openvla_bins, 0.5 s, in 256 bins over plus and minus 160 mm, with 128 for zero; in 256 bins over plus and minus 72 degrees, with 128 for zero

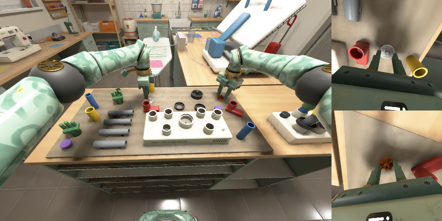R 319 -86 625, 0 69 73, 52 62 -59, 35. L -102 -86 592, -2 69 73, -3 -73 69, 32. Base. Camera 428, 0 -69 -72

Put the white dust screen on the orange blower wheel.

127 128 128 128 128 128 23 128 128 128 128 128 128 74 128 128 128
